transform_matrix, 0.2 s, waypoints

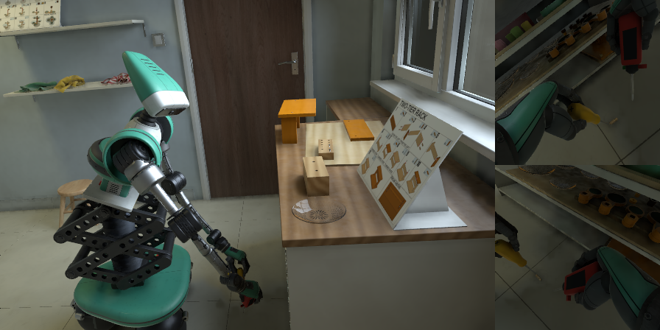R 488 -129 179, -19 40 -90, 98 17 -13, 32, tips -3 21 122, 23 65 124, 7 71 125, -12 76 122, -27 68 109. L 469 56 159, 10 -19 -98, -93 33 -16, 16, tips 15 -30 124, 24 -64 126, 5 -58 124, -10 -43 56, -22 -42 50. Base. Camera 477 -1435 1291, 5 93 -36, 99 -8 -9
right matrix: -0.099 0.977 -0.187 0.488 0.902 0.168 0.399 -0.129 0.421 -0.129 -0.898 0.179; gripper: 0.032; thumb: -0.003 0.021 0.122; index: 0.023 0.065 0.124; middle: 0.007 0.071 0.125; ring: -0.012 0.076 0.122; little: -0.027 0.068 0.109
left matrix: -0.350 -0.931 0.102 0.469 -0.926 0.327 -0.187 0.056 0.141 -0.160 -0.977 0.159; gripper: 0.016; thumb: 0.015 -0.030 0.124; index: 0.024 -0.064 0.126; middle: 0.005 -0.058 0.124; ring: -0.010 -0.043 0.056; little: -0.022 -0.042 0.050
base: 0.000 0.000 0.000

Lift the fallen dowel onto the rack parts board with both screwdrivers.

right matrix: -0.063 0.979 -0.192 0.484 0.896 0.140 0.421 -0.123 0.439 -0.146 -0.887 0.205; gripper: 0.017; thumb: 0.017 0.070 0.102; index: 0.020 0.041 0.113; middle: 0.005 0.055 0.119; ring: -0.011 0.069 0.121; little: -0.027 0.069 0.109
left matrix: -0.346 -0.932 0.104 0.468 -0.928 0.324 -0.182 0.055 0.136 -0.159 -0.978 0.160; gripper: 0.001; thumb: 0.022 -0.073 0.101; index: 0.018 -0.030 0.108; middle: 0.005 -0.044 0.117; ring: -0.011 -0.043 0.056; little: -0.021 -0.041 0.052
